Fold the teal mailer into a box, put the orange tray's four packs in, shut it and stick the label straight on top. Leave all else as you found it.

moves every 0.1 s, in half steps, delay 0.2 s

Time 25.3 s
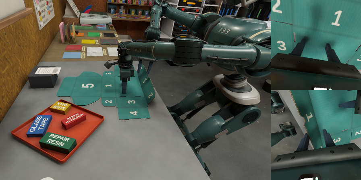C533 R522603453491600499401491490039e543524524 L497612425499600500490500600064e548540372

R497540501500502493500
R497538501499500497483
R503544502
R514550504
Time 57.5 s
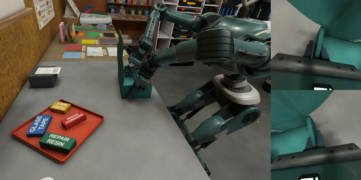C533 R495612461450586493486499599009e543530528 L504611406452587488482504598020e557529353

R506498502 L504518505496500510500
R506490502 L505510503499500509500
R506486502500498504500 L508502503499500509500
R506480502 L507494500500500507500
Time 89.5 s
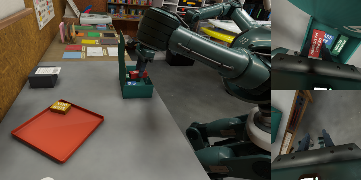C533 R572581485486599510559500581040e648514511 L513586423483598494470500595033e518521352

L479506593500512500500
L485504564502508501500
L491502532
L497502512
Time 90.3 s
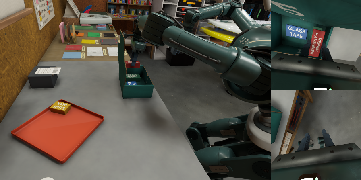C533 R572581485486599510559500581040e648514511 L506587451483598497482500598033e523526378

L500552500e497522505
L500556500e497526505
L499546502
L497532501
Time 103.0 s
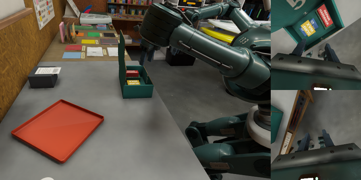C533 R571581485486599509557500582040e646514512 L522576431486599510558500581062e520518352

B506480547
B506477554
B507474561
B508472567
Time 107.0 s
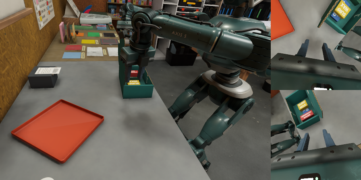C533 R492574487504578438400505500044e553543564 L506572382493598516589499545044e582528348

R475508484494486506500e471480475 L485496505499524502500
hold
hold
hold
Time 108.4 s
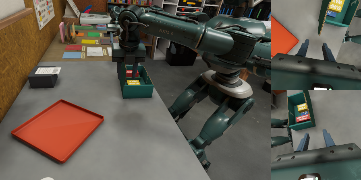C533 R482577482512574434402500482044e542536556 L501572384497598517599500517044e575529359

R518504442 L496498552
R511502464 L498500532
R505500489
L500500500
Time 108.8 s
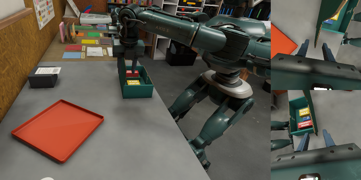C533 R486578470513574434402501481044e539535553 L500571394497598517599500517044e573529364

R499500502500500500460 L498500499500500500460
R499500502500500500460 L500500500500500500460
R500500500500500500460 L500500500500500500461
hold
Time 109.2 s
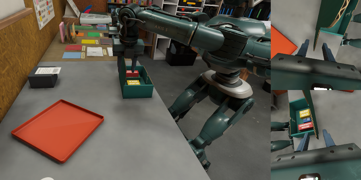C533 R486578469513574434402501481041e538535552 L500571396497598517599500517039e572529364

hold
hold
hold
hold
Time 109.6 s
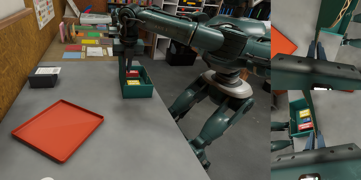C533 R486578469513574434402501481005e538535552 L500571396497598517599500517004e572529364

hold
hold
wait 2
R502500497499512502500 L507500497501484498500
R504500490500524500500 L512500493501466498500
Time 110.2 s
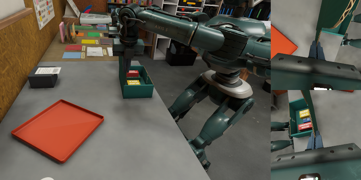C533 R486578469513574434402501481002e538534552 L500571396496598517599501517002e572529364

R507500481500536500500 L516500486500452500500e522486462
R507500474500544500500 L516500482499442497500
R505500463500550500500 L516500479499436497500
R498500451500552500500e498486496 L513500475501434498500
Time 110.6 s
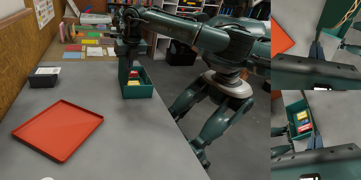C533 R487578467502574433400501498002e541536555 L502571395493598516593501538002e575528359

R495502437500552500500 L511500471501434498500
R494502432498550499500e466472464 L507500474501434498500
R494504427497550501500e454478449 L505500477500436500500
R493506425496548502500e445486437 L506502480499438502500
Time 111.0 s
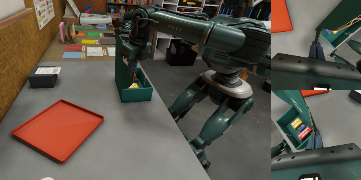C533 R487578457476575438407499536002e541533555 L505571389486598511565501576002e580525352

R495510423494546506500e442492427 L505504484500438504500
R497512422491546506500 L503504488500438507500
R500516426487546509500 L501506491501440510500e508482498
R503518433485544509500 L499506494501440510500e504480505
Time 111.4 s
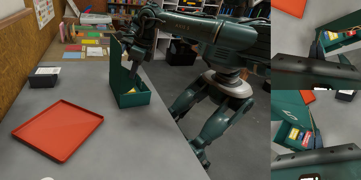C533 R485578443451572451427496568002e530529542 L506572384479598502521502598002e584522348

R504522441483538513500 L500508500502440511500
R503528447478534519500 L501510503503442514500
R506534461473522528500 L506518506501450524500
R507542474473510535500 L510524506497460534500
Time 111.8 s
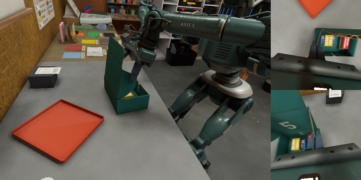C533 R485579430428561467456497590002e520528521 L506573381470595489474503596002e586518347

R508546491476496537500e491558480 L519532507488480542500e514484492
R506546502482488539500 L525540506478498545500
R507540507491486530500 L525536506476512537500
R503530507496488517500 L518530505478516527500
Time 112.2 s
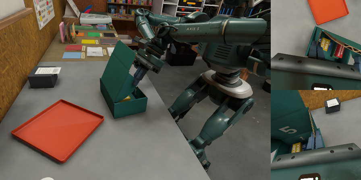C533 R486584424412532466465503594002e516539510 L509578381450582472447496585002e589515346

R500520504500492504500 L510516504486512515500
R498514503
hold
hold
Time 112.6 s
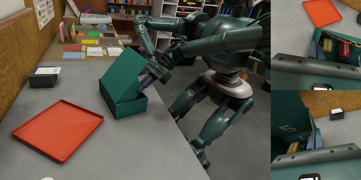C533 R488589425410511457457500590002e516547511 L513584381433566465453499589002e589516345

L498500506501500506520
L503498507501496506500
L505498508502494504500
L506494506502494504500
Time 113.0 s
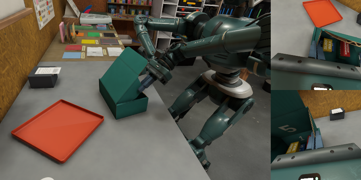C533 R488589425411511457456500590002e516547511 L514584381433565464452499588002e589516345

R498508503 L510490506e502490504
L517486504
L534480488
L550472466498502499540
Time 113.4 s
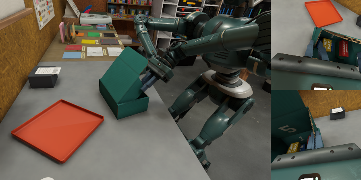C533 R488589425411512456456501590002e516546512 L516583383433565463449497586021e588515347

L549470439498506496540e577476447
L537470419494514491534e594478439
L515474439488536478500e587480453
L494474468484556466500e564476477
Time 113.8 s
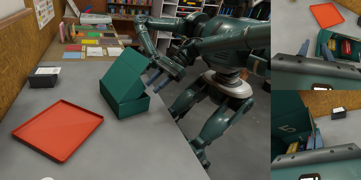C533 R488589424412512454454501589002e516546512 L525577374433565464452499588046e598511339

L481470485483562460500
L476466489481562462500
L475466491483562463500
L473466490481562462500
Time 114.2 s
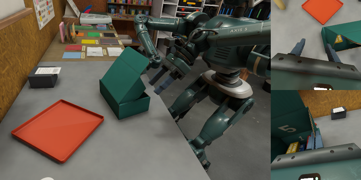C533 R488589424412512455454501589002e516546512 L524571366440578481492517598067e613506333

L473466490480564461500
L473464490481566459500
L474466493481568459500
L473468497481570459500
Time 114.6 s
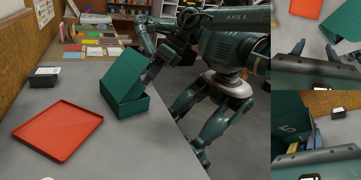C533 R488589424412512455454501589002e516546512 L518563364459591494542525587067e609506335

L465472513484560461500
L454476539490544467500
L448484571496528476500e414510602
L447496594502512485500e418516609
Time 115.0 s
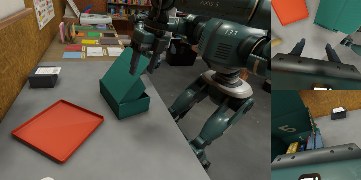C533 R488589424412512455454501589002e516546512 L512556366485599496582515555067e594508345

L450504596505502489500e433526609
L458508585505498492500
L465506570504498493500
L473508568503500495500
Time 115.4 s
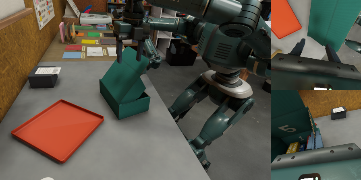C533 R488589424412512455454501589002e516546512 L501555385497600498588503547067e576512368

L483512572
L497520564499500502500
L510528551498498503500
L517540537497498505497e513478454
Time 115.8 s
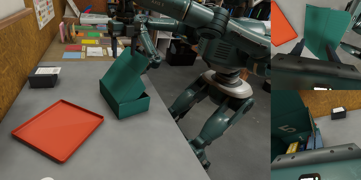C533 R488589424412512455454501589002e516546512 L497557401500600500588500547067e569520389

L516558527497500508497e512486451
L510572514497500508488e509500456
L494576498496500510500
L479564489493500515474
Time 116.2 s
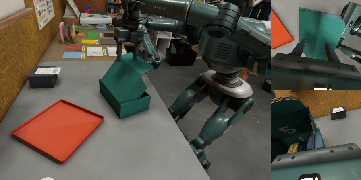C533 R488589425412511454454502589002e516547512 L501566408497600498588504547060e571516382

L476546489488500526500
R496506502505504496500 L478528490482498536500
R500504500 L480522487479500536500
L479524484483500530500e513476494
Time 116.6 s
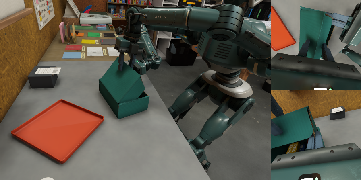C533 R488590425411511456456501590002e516547512 L498575407483598491586519547038e572517376

L481524485491500518500
hold
L481526485497500505492
hold
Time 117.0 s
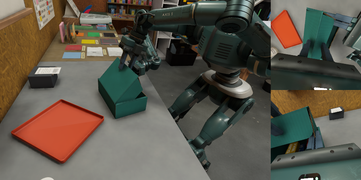C533 R487590425410511458457501590002e516547511 L497575407468593483582536544035e575511375

L483526486497500505504
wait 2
L486518489498498503510
R509498501502496497510 L490512494
R507498500502498497509 L497504498499500502500
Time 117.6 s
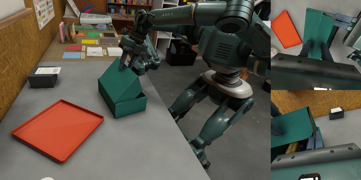C533 R487590425410512458457501591002e516547511 L497575407468593483582536544035e575511375

R504498500502498497500 L498494499499500502500
R496502500500494500500 L500494500
R492506502501490503500 L498498499499500502491
R491510504501490506500 L497500498
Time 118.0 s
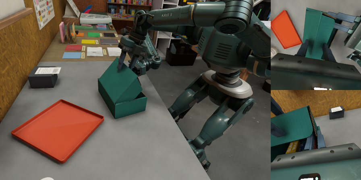C533 R488590425411513457457501590011e516547512 L497575407469594483582535544045e575511375

R490508501501490506500
hold
hold
hold
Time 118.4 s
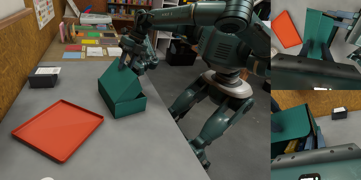C533 R486591426414511451450499587011e517547515 L497575407469593483582536544037e575511375

R500500500500500500489
hold
hold
hold
L498502499500500500500
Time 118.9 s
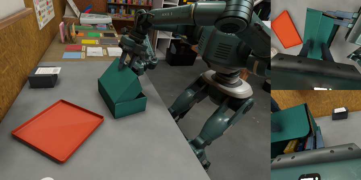C533 R486591426414511450450498586004e517547516 L497575407468593483582536544037e575510375

hold
hold
hold
L494508498500500500497
L490514496501500498496
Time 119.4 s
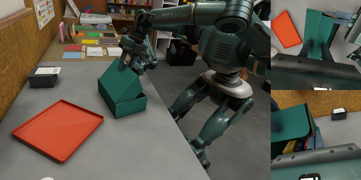C533 R485591426413511451451497587002e516547515 L497575407469593483582536544037e575510375

L488520497
L487526499500502500496
L487522499497502505500
L489522498494502510500
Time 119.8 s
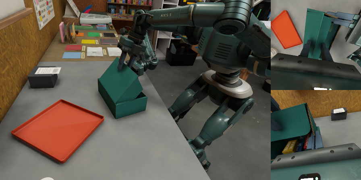C533 R486591426413510451451497587002e516547515 L496576407469594483582535545033e574512375

R501500498 L491516499495500508500
hold
hold
hold
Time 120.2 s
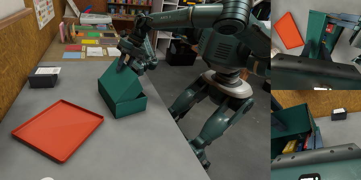C533 R486592426413510451451497587002e516547515 L494577406464591480580541543030e574512376

R501500498499496497520 L498506499
R504500500 L498502499
R520500510
R535498527
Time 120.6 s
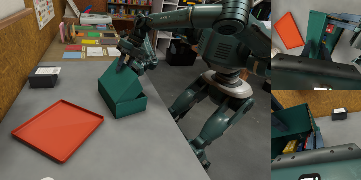C533 R486591426414511451450497587010e516547515 L494578406464591480580541543030e574512376

R537492554497500501500e520516565
R523486579e537516597 L500504500498500503500
R485480595e559504623 L505516503493500515500
R445476600e575484631 L513532509484500528500
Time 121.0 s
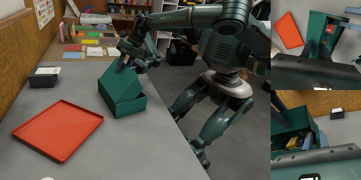C533 R493590434414511450450498586022e519548522 L494578406464591480580541543030e574512376

R428476601e582478614 L520546510476500542500e504482517
R429476597502500501500e580480591 L521550511478502543513e492506512
R444484576502500501500 L518538509497502508500e493522488
R462488552 L515518507519500467516e495530471
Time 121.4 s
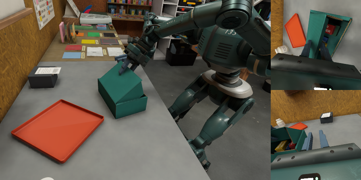C533 R482585456414511450450498586022e534546548 L497584408443576469567565536031e575508378

R481494526 L515510507528500444500
R493498507 L520514510530502441506
L521524511533500441500
L521530511532500442500
